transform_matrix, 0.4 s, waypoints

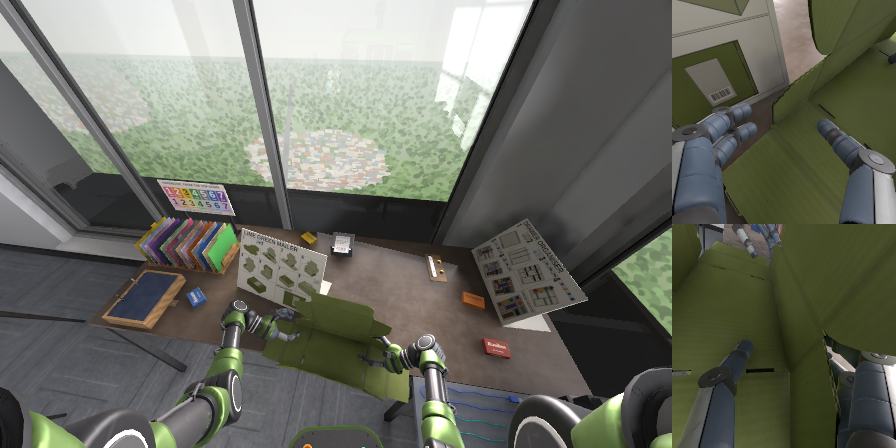R 420 -127 37, 53 75 -39, 83 -37 41, 61, tips 0 -46 154, 12 40 145, -12 24 147. L 506 168 42, 35 -70 -62, -89 -46 1, 70, tips 0 46 146, 12 -44 147, -12 -38 147. Base. Camera 112 0 974, 73 -2 -68, -2 -100 0
right matrix: -0.162 0.835 0.527 0.420 0.541 -0.372 0.755 -0.127 0.826 0.407 -0.391 0.037; gripper: 0.061; thumb: 0.000 -0.046 0.154; index: 0.012 0.040 0.145; middle: -0.012 0.024 0.147
left matrix: 0.294 -0.888 0.354 0.506 -0.542 -0.460 -0.703 0.168 0.787 0.014 -0.617 0.042; gripper: 0.070; thumb: 0.000 0.046 0.146; index: 0.012 -0.044 0.147; middle: -0.012 -0.038 0.147
base: 0.000 0.000 0.000

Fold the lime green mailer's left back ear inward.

right matrix: -0.176 0.821 0.543 0.422 0.570 -0.365 0.736 -0.128 0.803 0.439 -0.404 0.028; gripper: 0.063; thumb: 0.000 -0.050 0.153; middle: -0.012 0.020 0.146
left matrix: 0.223 -0.945 0.238 0.483 -0.561 -0.324 -0.762 0.126 0.797 0.036 -0.603 0.046; gripper: 0.072; middle: -0.012 -0.044 0.147
